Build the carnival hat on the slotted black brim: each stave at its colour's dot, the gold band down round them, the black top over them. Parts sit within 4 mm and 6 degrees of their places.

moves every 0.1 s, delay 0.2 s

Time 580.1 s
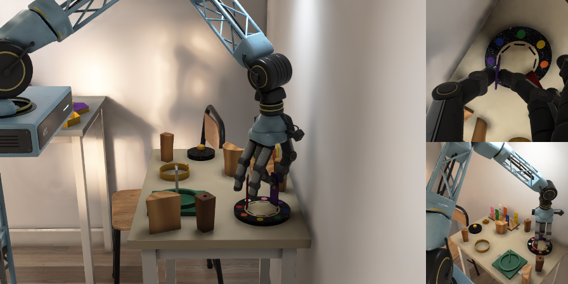C520 R540642572508600502418508443002t500486675i530596675m500512678r470596675e460503625

R500498500t500495500i500502499m500505500r500502499
R500494500t500494500i500513493m500505500r500515492
R500486500i500517490m500505500r500520488
R500476500i500516490
R500475499i500514491r500513491
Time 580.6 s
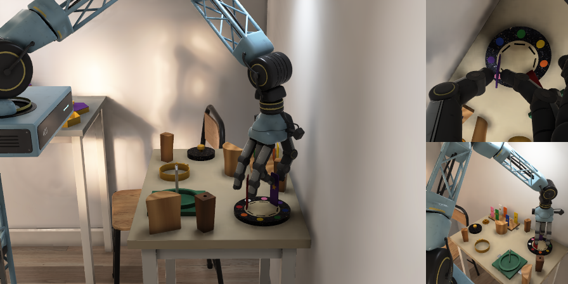C520 R540640572509600503418508443012t500481675i530606670m500516678r470608669e459502625

Ri500510493r500509493
R500497499i500509493r500508494
R500501500
hold
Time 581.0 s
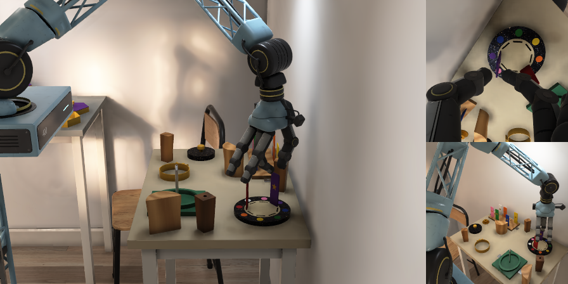C520 R540634572509600502418508443015t500480675i530620661m500518678r470622659e456498624

Ri500504496
hold
R497500504501502501500t500498500m500502500
R490499511502505503500i500504496
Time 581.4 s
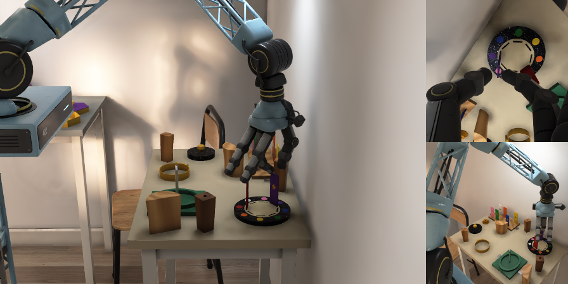C520 R540634572508600502418508443015t500480675i530622660m500518678r470625657e456498624

R486499521503509506500i500503497
R485499532505511508500e493505516
R487499539506513509500
R489499543507514510500
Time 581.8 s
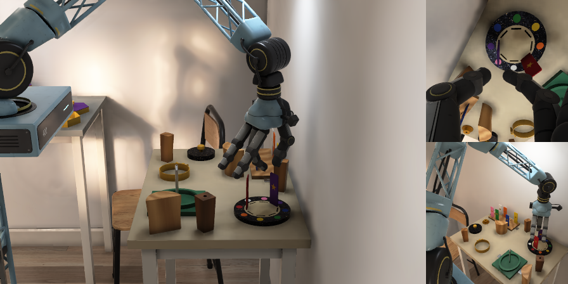C520 R535633580502600506412505453018t500478675i530621660m500520678r470625657e454499628

R490499543508515509500i500503497
R492499543508514509500
R493499543509514508500e498503505
R494499543509514508500i500503497
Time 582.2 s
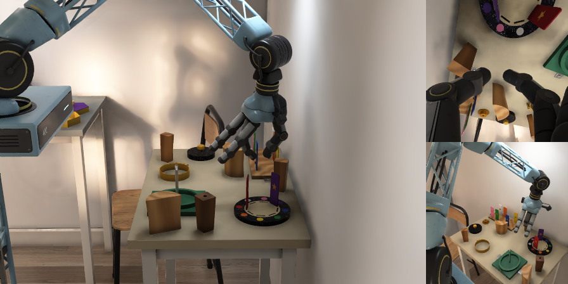C520 R531633598492598517404497471018t500478675i530620661m500520678r470625657e452500632

R495499543510515507500
R497498544510515507500i500503497
R498499544511514506500i500503497e501500500
R501499543511514506500i500503497e501502501
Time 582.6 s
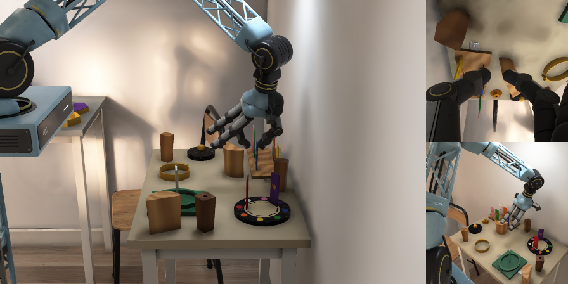C520 R529632616487594531401489491019t500478675i530618663m500520678r470625657e451501634

R503499537510512505500
R508499527508510503500
R508499516506507502500
R505500506i500506495
